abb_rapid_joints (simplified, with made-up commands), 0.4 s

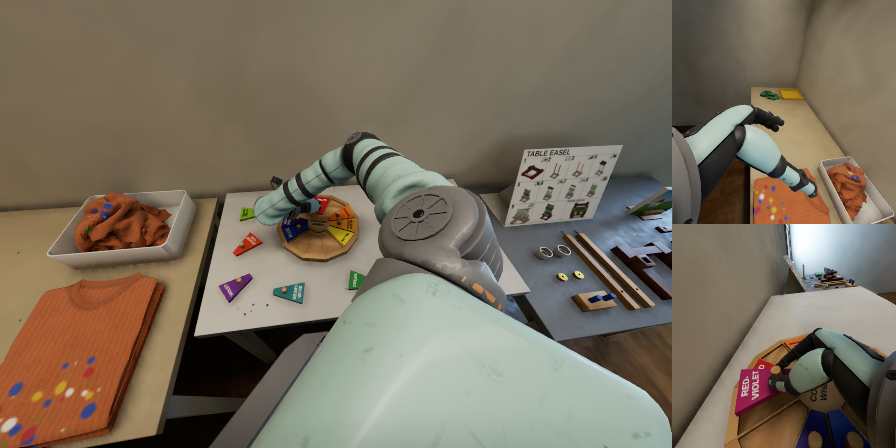R joints 57 58 -88 87 100 -137 -87, 421 -466 75, 42 -66 -62, -87 -49 -5, 4, tips 12 26 105, 13 48 106, 5 37 56. L joints 92 88 -44 124 -139 103 -83, 464 239 559, 59 -52 -61, -63 -77 5, 81, tips 13 10 103, 18 -89 104, 3 -89 105. Torso joints 329. Base. Head -54 50. Camera 62 -63 632, 34 -52 -78, -81 -58 4
T_ROB_R: MoveAbsJ [57.3,57.6,-88.1,87.2,100.3,-137.1,-87.2], v10, fine, tool0;
T_ROB_R: g_MoveTo 3.5;
T_ROB_R: Set_thumb [12.4,26.3,104.5];
T_ROB_R: Set_index [13.2,48.1,106.1];
T_ROB_R: Set_middle [5.2,36.8,55.8];
T_ROB_L: MoveAbsJ [91.7,88.0,-43.9,123.6,-138.9,102.9,-82.7], v10, fine, tool0;
T_ROB_L: g_MoveTo 80.6;
T_ROB_L: Set_thumb [12.7,10.3,103.3];
T_ROB_L: Set_index [17.8,-89.0,104.3];
T_ROB_L: Set_middle [3.4,-89.5,105.3];
Set_torso [328.7];
Set_base [0.0,0.0,0.0];
Set_head [-54.2,50.0];

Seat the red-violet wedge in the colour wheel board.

T_ROB_R: MoveAbsJ [55.5,54.7,-86.3,82.0,93.4,-133.0,-93.3], v60, fine, tool0;
T_ROB_R: g_MoveTo 0.0;
T_ROB_R: Set_thumb [12.8,34.5,102.7];
T_ROB_R: Set_index [14.3,40.1,103.6];
T_ROB_R: Set_middle [5.1,36.7,56.3];
T_ROB_L: MoveAbsJ [91.7,88.0,-43.9,123.7,-138.8,102.9,-82.7], v10, fine, tool0;
Set_base [0.1,0.0,0.0];
Set_head [-54.1,49.9];
